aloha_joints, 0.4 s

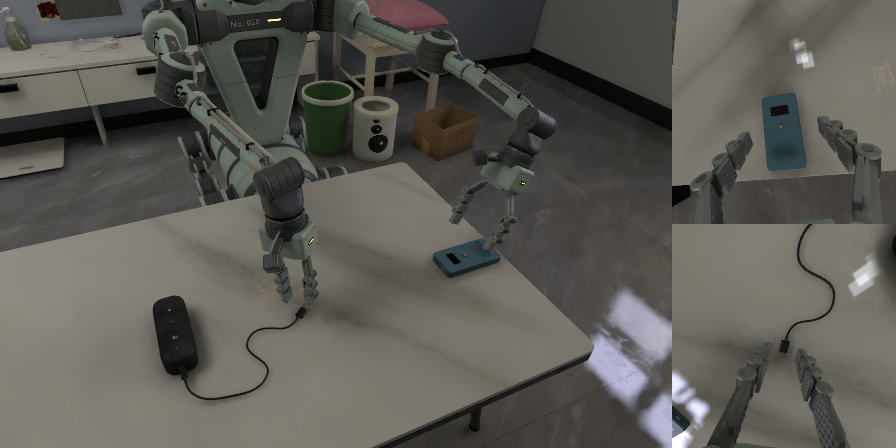R joints 90 6 -110 26 111 -77 66, 772 -136 55, 7 6 -100, -75 -66 -9, 36. L joints 83 28 -85 30 114 -80 -89, 757 255 68, 10 -48 -87, -99 -7 -7, 94. Torso joints 67. Camera 1332 -316 688, -71 32 -62, 40 92 2
[1.452, 0.494, -1.486, 0.529, 1.996, -1.390, -1.555, 0.81, 1.578, 0.113, -1.921, 0.448, 1.930, -1.345, 1.149, 0.31, 0.067]

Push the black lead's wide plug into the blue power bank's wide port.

[1.443, 0.473, -1.482, 0.481, 1.987, -1.385, -1.588, 0.81, 1.577, 0.116, -1.921, 0.452, 1.929, -1.343, 1.149, 0.31, 0.067]
